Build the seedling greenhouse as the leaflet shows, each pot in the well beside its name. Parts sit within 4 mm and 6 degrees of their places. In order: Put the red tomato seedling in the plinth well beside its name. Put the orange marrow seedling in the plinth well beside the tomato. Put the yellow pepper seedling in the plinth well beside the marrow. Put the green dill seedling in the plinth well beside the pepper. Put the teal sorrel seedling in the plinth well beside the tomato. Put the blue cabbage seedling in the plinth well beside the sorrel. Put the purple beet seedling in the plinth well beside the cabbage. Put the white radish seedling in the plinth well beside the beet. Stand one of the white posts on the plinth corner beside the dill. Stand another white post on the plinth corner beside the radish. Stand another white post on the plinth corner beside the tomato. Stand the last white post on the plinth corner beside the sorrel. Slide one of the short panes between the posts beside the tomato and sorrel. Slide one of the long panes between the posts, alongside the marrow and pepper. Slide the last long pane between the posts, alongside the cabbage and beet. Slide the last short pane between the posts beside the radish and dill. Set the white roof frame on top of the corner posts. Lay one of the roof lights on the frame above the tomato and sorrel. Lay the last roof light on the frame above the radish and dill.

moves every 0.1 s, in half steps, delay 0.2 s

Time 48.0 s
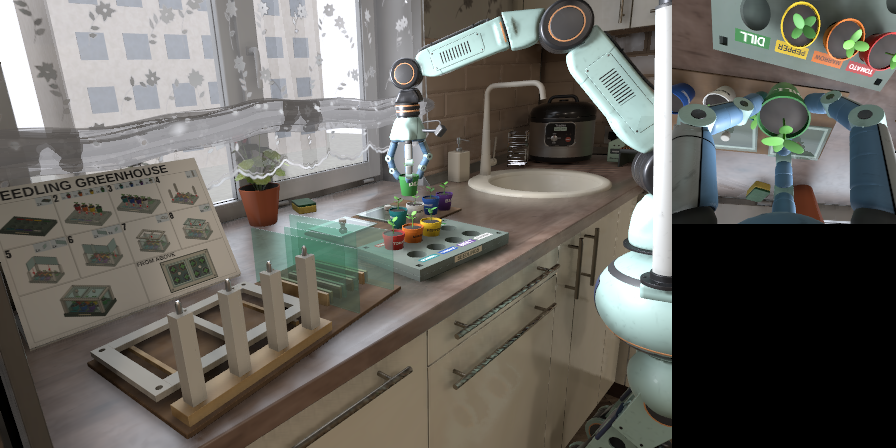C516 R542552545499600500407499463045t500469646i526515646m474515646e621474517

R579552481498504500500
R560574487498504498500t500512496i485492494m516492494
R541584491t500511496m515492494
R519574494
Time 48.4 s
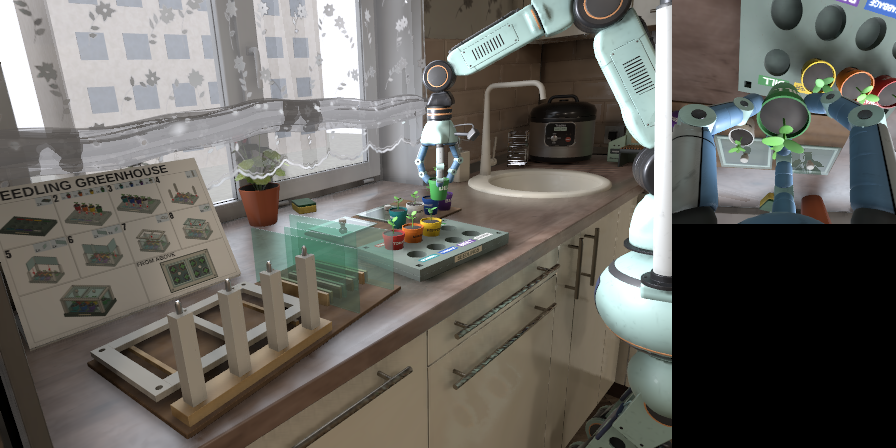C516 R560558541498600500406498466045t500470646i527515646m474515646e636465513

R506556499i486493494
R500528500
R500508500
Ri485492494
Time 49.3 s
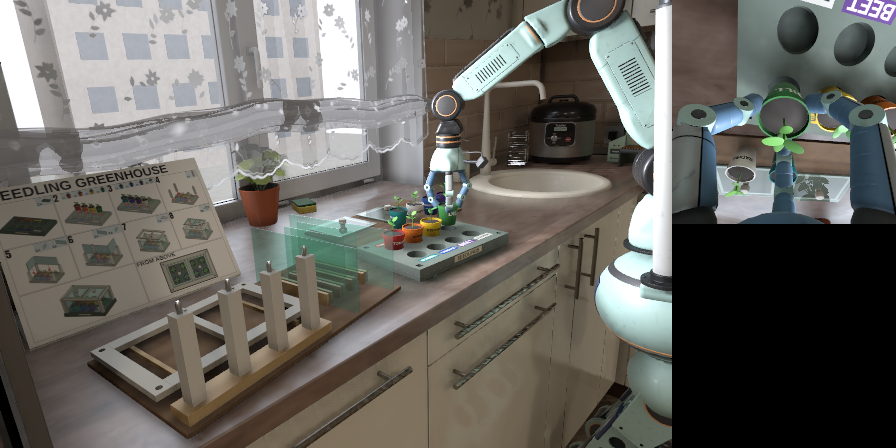C516 R564573540499600500406499466045t500470646i527515646m474515646e634466514

R498528502500500498500
R502518500
hold
hold
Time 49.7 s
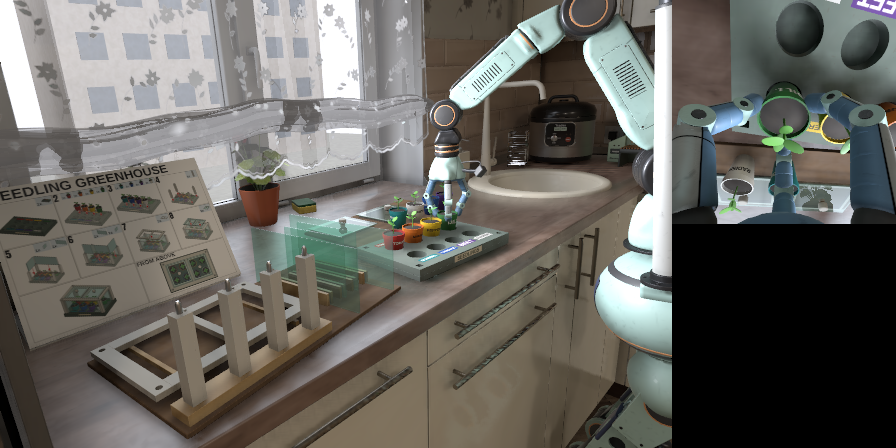C516 R564579541501600500406501467045t500470646i527515646m474515646e630468515

Rt500507498i491495497m509495497
Rt500499500i500499500m501500500
Rt500498500i502501500m498501500
Rt500496500i503502500m497502500
Rt500493500i506504500m493504500
Rt500493500i506504500m493504500
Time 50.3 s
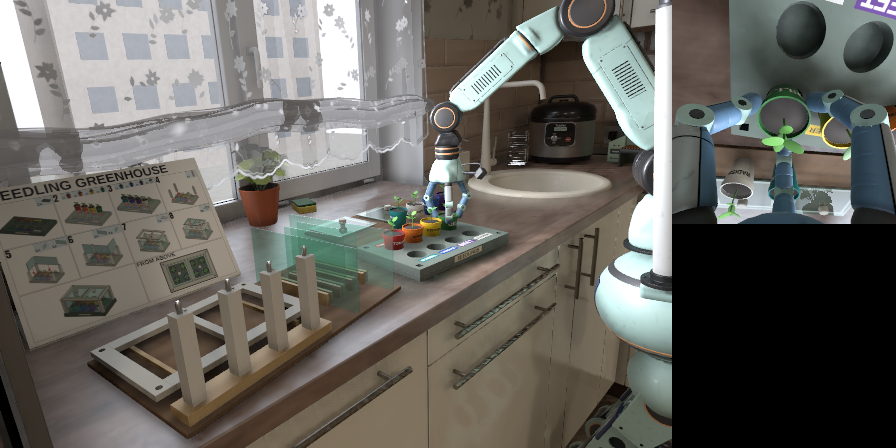C516 R564580541501600500406501467049t500468646i529516646m472516646e630468515

Rm496503500
hold
R500490500
R500474500
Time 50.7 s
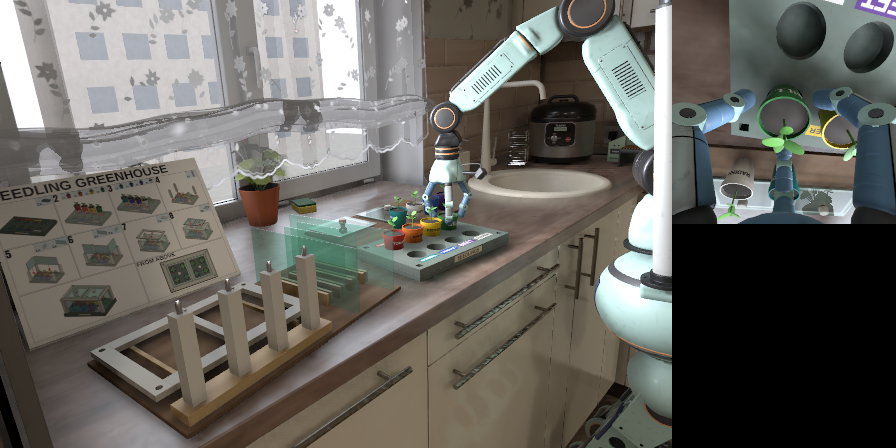C516 R564580541501600500406501467063t500460646i534520646m466520646e630468515

R500460500
R498456500
R498450500i500500501
R496440502
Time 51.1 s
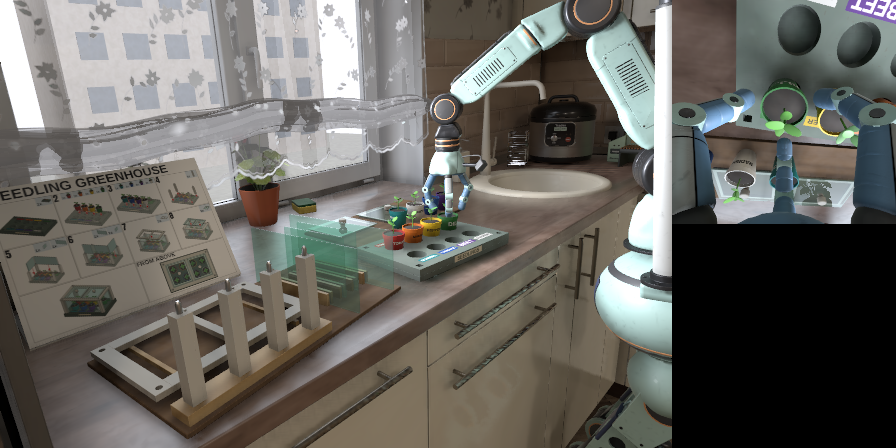C516 R564574541501600500406501467064t500460646i535520646m466520646e632467514

R478444517500502500500
R448464544500506500500
R428486564500510500500
R419496571500512500500
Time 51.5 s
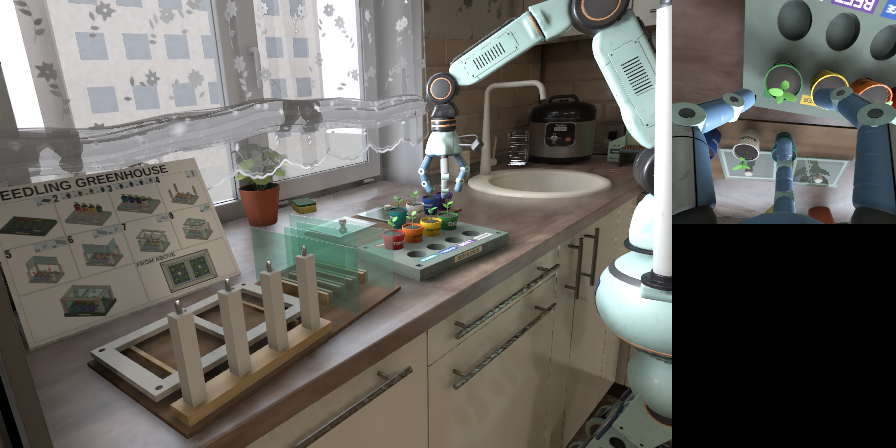C516 R561562543500600500405500468064t500460646i535520647m466520646e635466513

R419500571500512500500
R419502569500512502500
R431512558502508502500
R453528541502506502500
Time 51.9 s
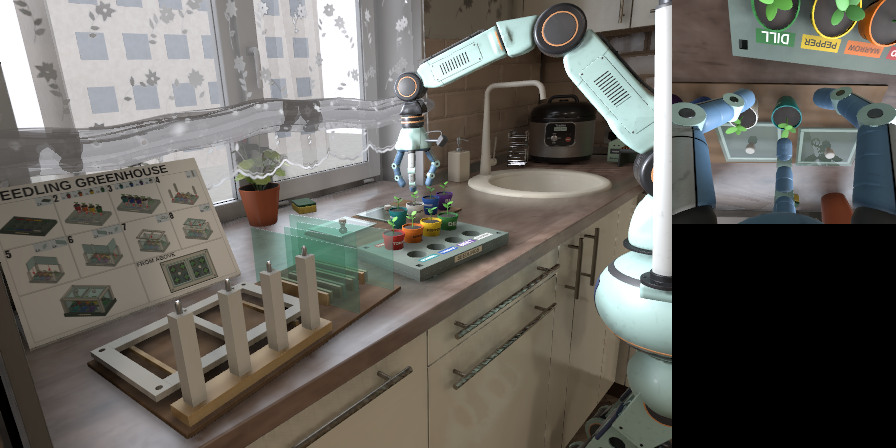C516 R543560558501600499403501476064t500460646i535520647m466520646e621476522

R477528521
R493514507
hold
hold
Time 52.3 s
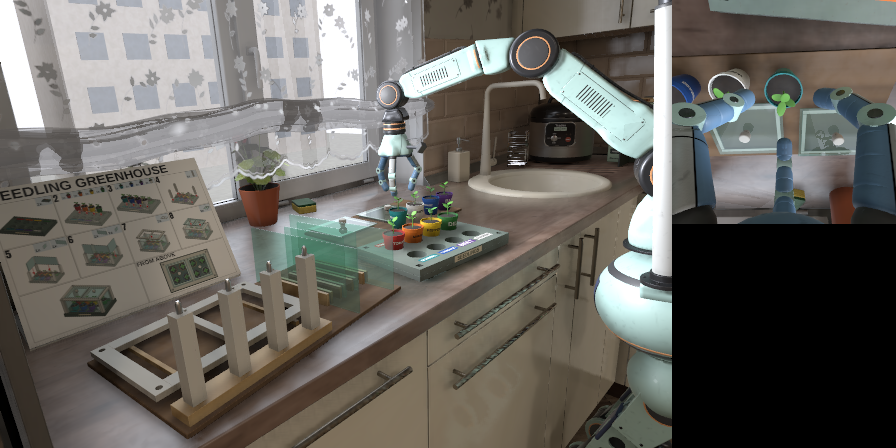C516 R534565566500600500402500480064t500460646i535520647m466520646e610487528

hold
R500522498
R502544498
R502552498
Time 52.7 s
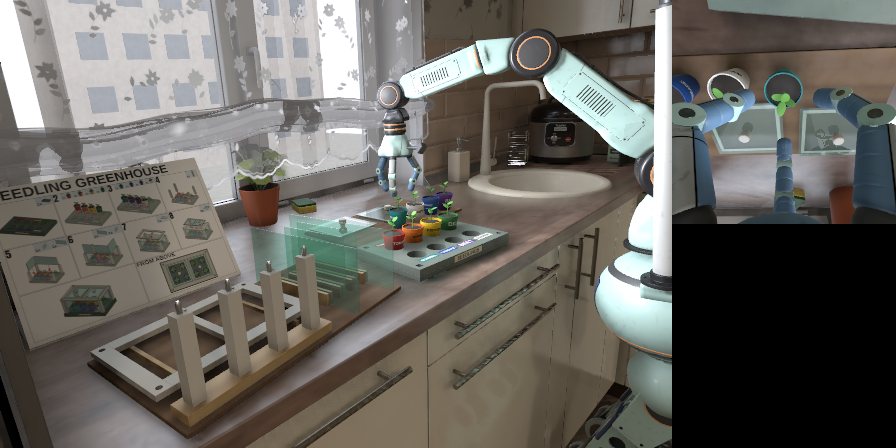C516 R534565566500600500402500480064t500460646i535520647m466520646e610487528

R500552500
R500546500
R500536500
R500518500
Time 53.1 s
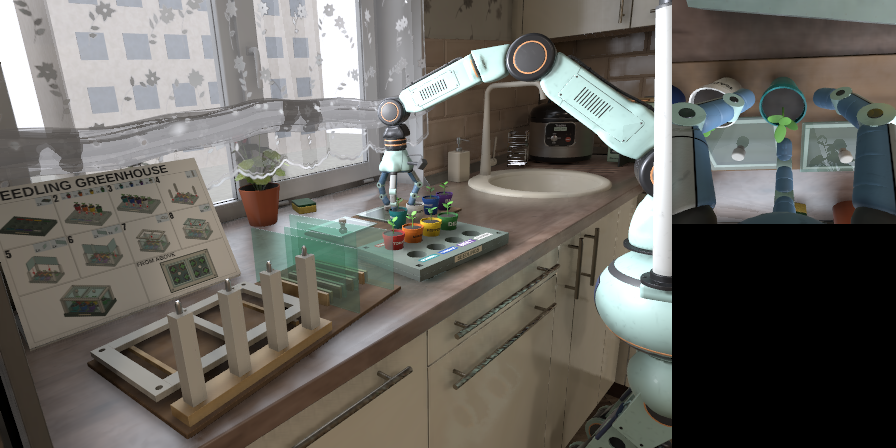C516 R534577565500600500402500480064t500460646i535520647m466520646e609489529

hold
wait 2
Rt500509501i495497500m504497501
hold
Rt500505500i495497500m504497500
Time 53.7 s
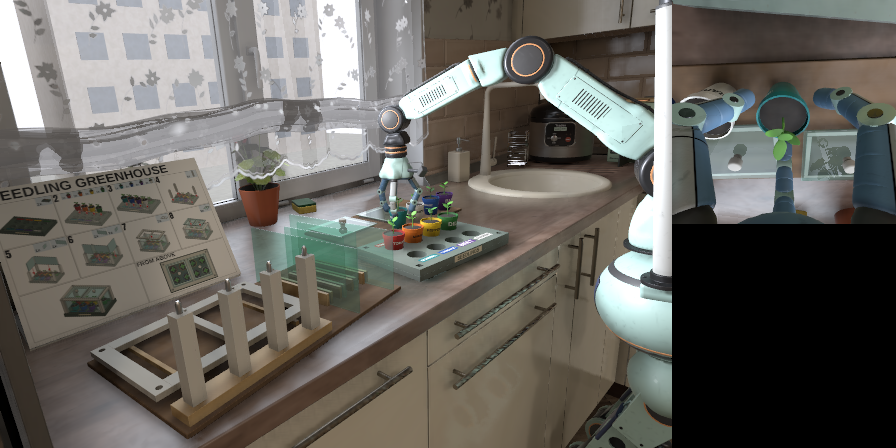C516 R534580565500600500402500480064t500460646i535520647m466520646e608490529

Rt500503500i495497500m505497500
Rt500505499i495498499m505497499
Rt500513496i487492495m514492495
R500490500t500519493i479488490m521488490
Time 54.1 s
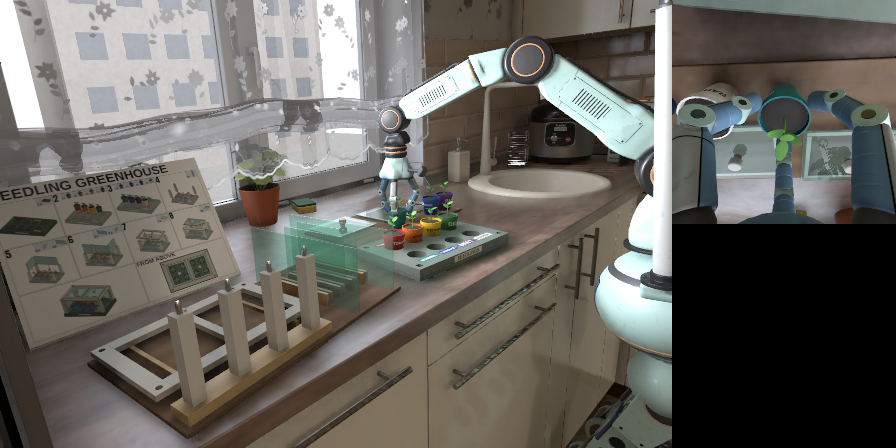C516 R534580565500600500402500480051t500468647i529517647m470517647e608490529

R500470500t500515494i483489492m518489492
R502448486500498500500t500512496i486492495m514491495
R500432464500492500500t500510497i488493496m513493496
R500426446500488500500i489493496m512493496
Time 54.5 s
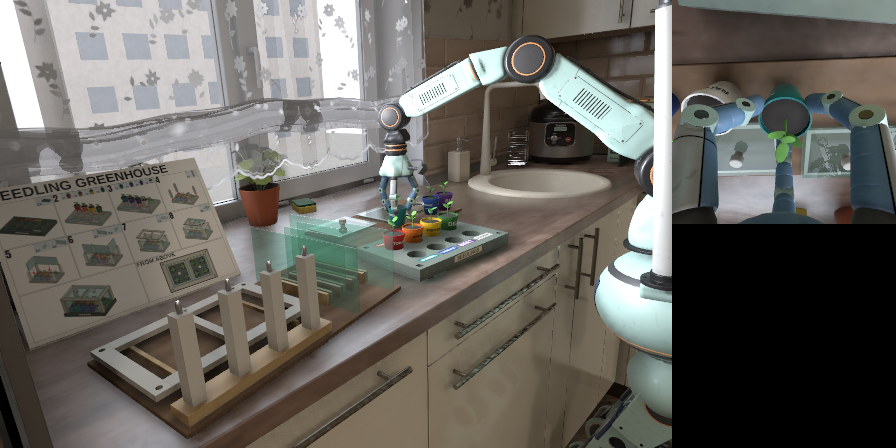C516 R535577565500600500402500480045t500471646i527515646m473516646e609489529

R500424432500484500500t500509497i490494496m511494496
R499428425500482500500i490494497
R499434421500482500500t500508498i491495497m510494497
R500444415500480500500
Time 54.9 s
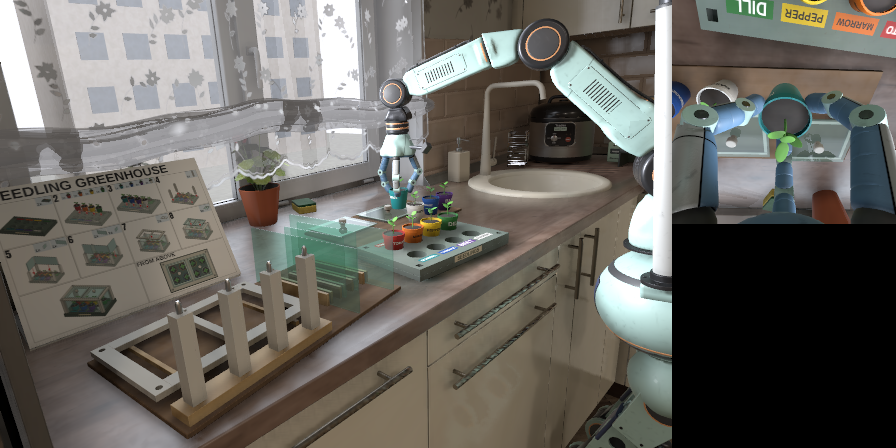C516 R535562554500600500404500472045t500471646i527516646m473516646e613481522

R501454405498478500500
R502470402498478498500t500507497i492495497m509495497
R500486397500476498500t500506498i493496498m507496498
R500500397500476500500t500505498i494497498
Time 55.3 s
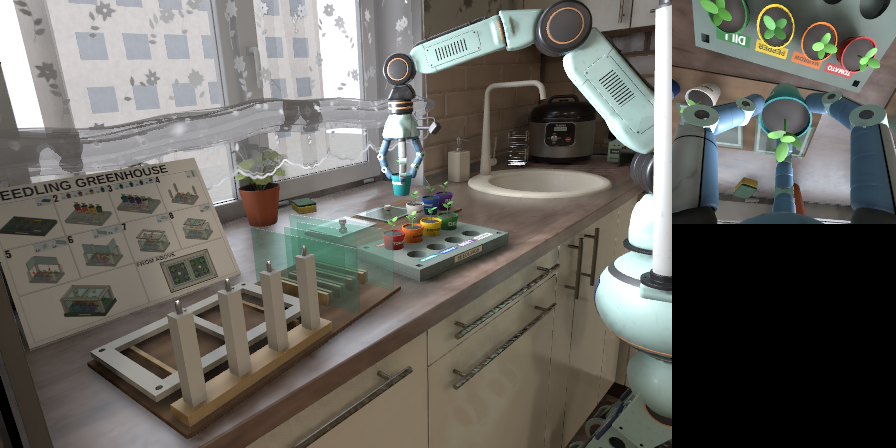C516 R535549536499600501409499458046t500471647i527516646m473516646e618475513

R500510395498476500500t500506498i492496498m508495497
R502528403498478500500t500507498i491495497m510495497
R500552415498480500500t500508497i490494496m511494496
R500572430500484500500
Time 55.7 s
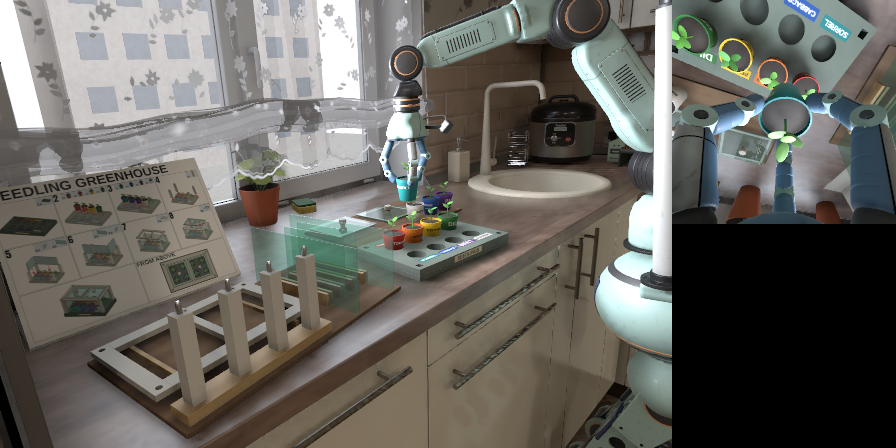C516 R535549513500600501419500442046t500471646i527516646m472516646e620472505

R500584450500488502500i490495497
R502584468498492502500t500509497i489494497m512493496
R501568488t500511497i487493496m513492495
R502544498t500511496i486493495m514492495
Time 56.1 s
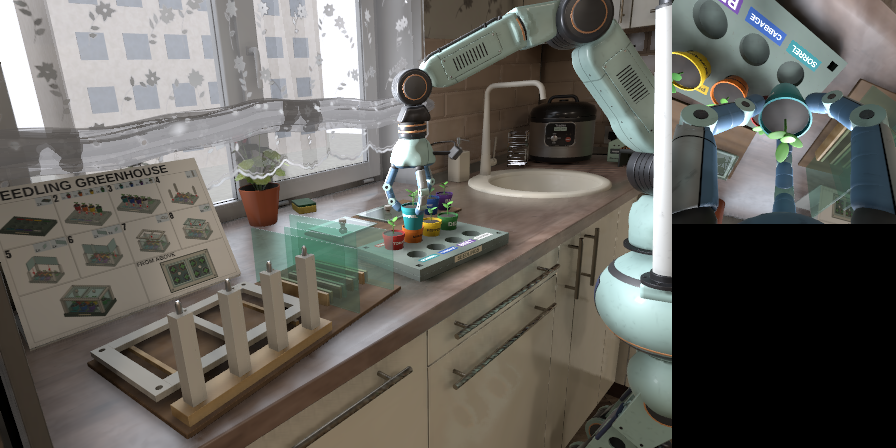C516 R536563497499600501427500432046t500471646i527516646m473516646e618473500

R500520500
R500504500t500509497i488494496m512493496
Rt500508497i489494496m511494496
Ri490494497
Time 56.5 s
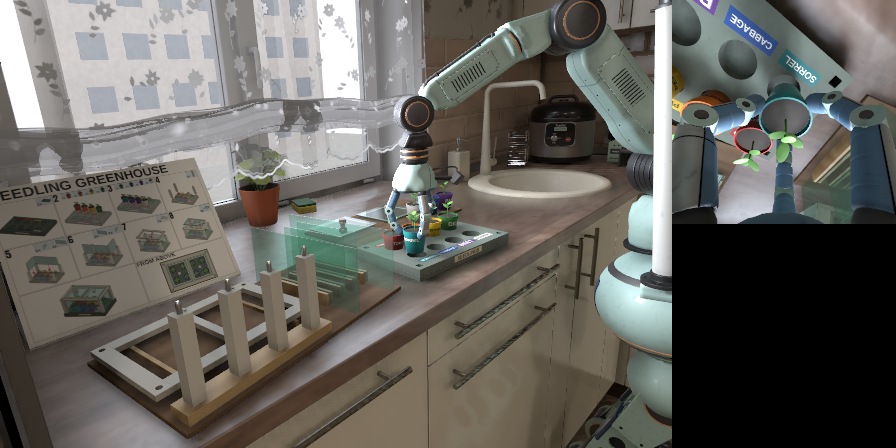C516 R536574496499600500427500431045t500472646i527516646m473516646e615475500

R502506502m510494497
R506518503i489494496m512494496
R506526501500500498500i488494496m512493496
R502528500
R500522500
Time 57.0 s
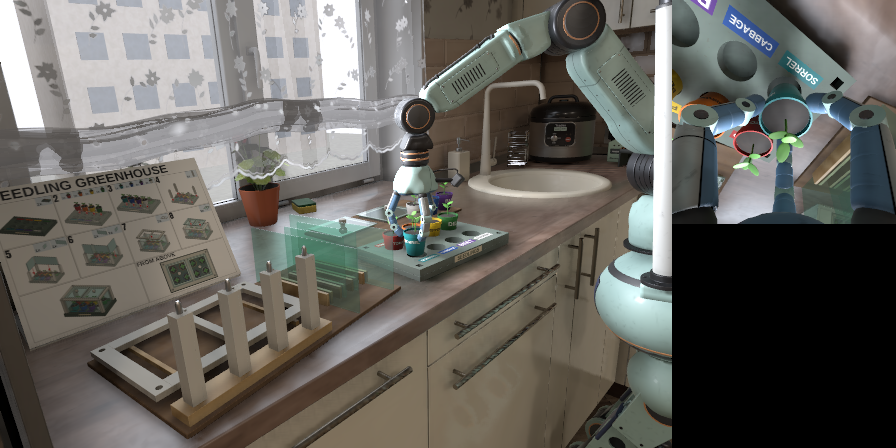C516 R536576496499600500427499431046t500471646i527516646m473517646e614475500

hold
R502502500
Rt500510497i487493496m513493495
R500502500m514493495
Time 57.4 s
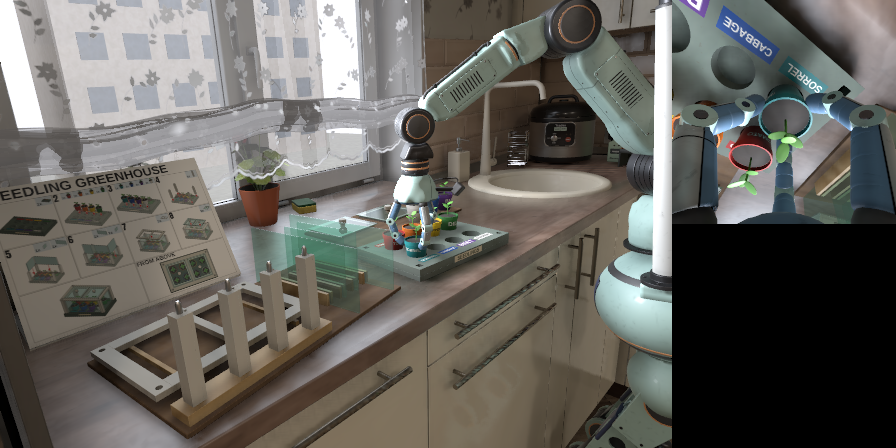C516 R536580496500600500427500431045t500471646i527516646m473516646e613477500

Rt500505499i493496498m507496498
Rt500499500i499500500m500500501
Rt500498500i502501500m498501500
Rt500496500i504502500m497502500
Rt500491500i507504500m493504500
Rt500491500i506503500
Rm497502500
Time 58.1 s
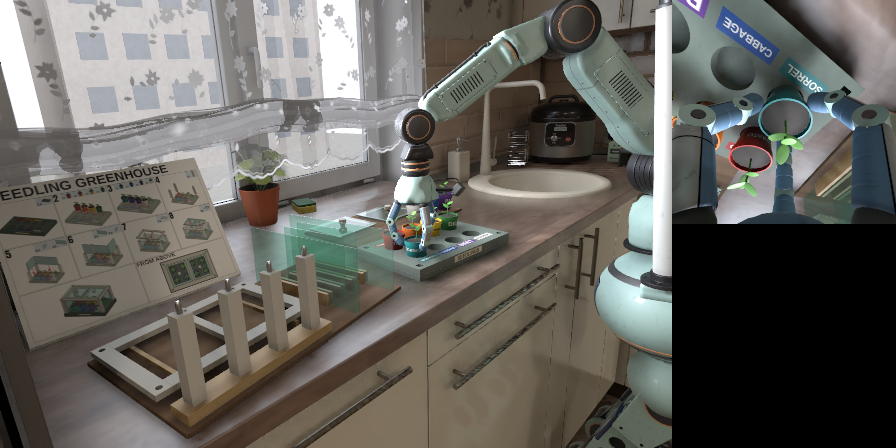C516 R537580496500600500427500431052t500468646i530518646m470518646e613477500

Rm499500500
R500490500
R500472500
R500458500
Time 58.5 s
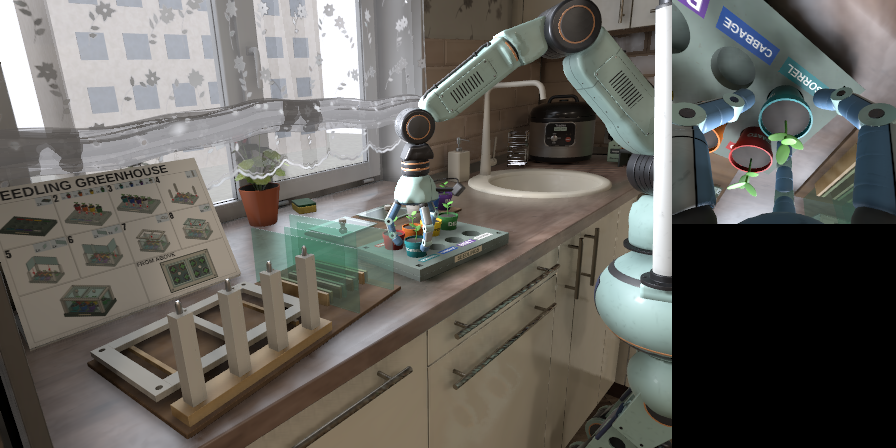C516 R537580496500600500427500431064t500460646i535520646m465520647e613477500

R500456500
R500448502
R501434506
R508440531500494500500
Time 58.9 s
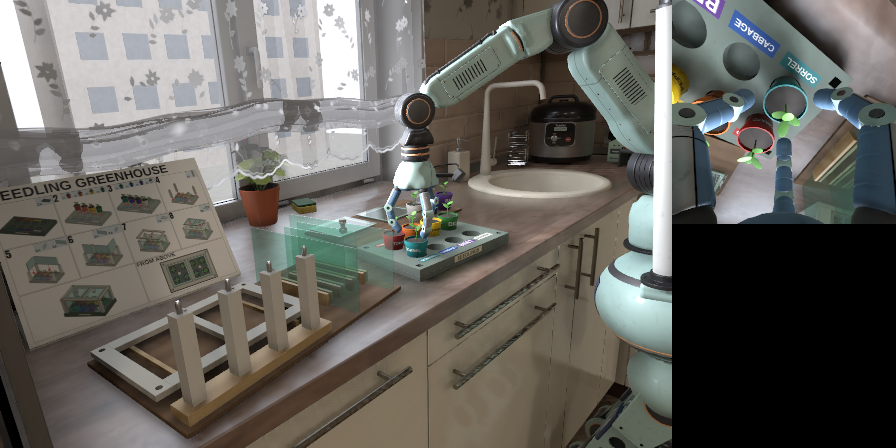C516 R537571496500600500427500431064t500460646i535520646m465520647e615475500

R520466571500486500500
R526488600500482500500
R530496606500482500500
R530498604500480498500
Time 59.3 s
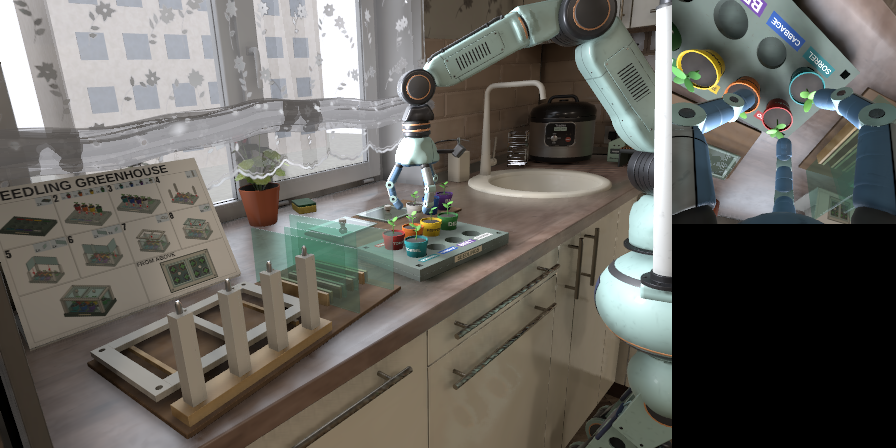C516 R539561507499600500432500426064t500460646i535520646m465520647e621471503

R530500606500480498500
R530502606500480500500
R529502608502480500500
R531500609502482500500
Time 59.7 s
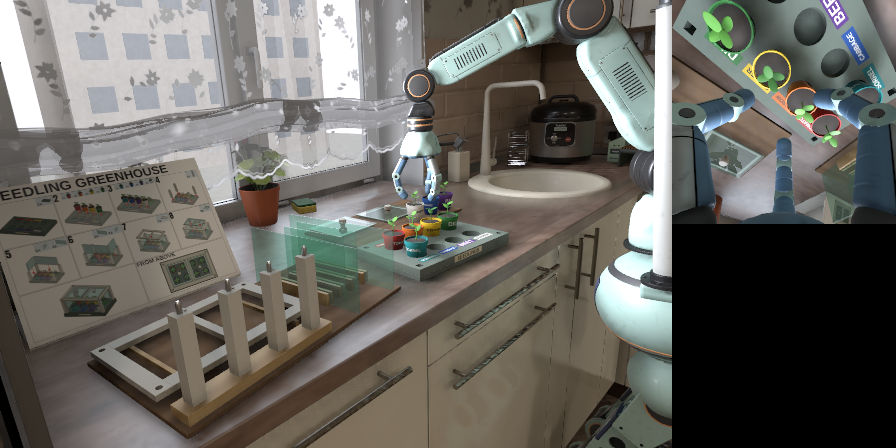C516 R546560530500600499444499417064t500460646i535520646m465520647e625470510

R530500604502482500500
R530500604502480500500
R530500606502480498500
R529502608500480498500
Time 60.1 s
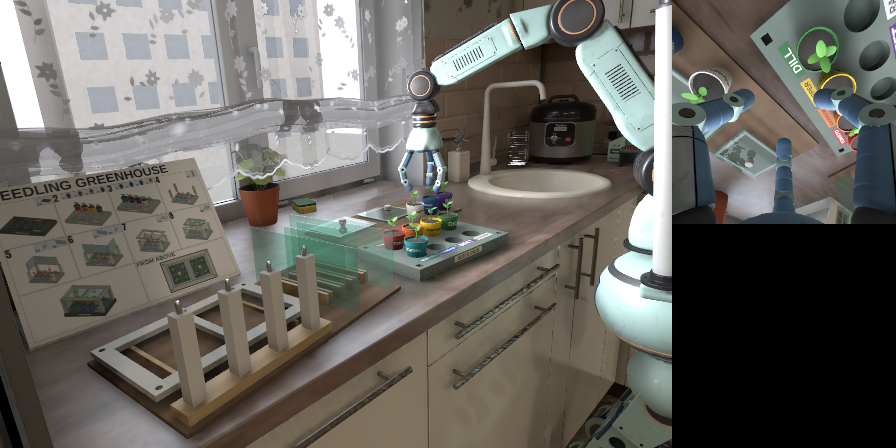C516 R552561553499600499457499410064t500460646i535520646m465520647e627471518

R529502608500480500500
R530502606502482500500
R530500606502482500500
R526510590502484500500
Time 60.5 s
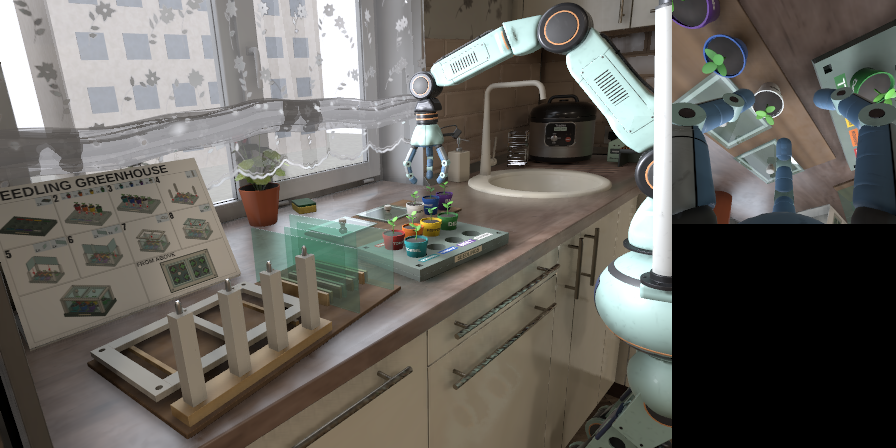C516 R558561577500600499471499404064t500460646i535520646m465520647e626475528

R519526563502488500500
R510528533502494500500
hold
hold
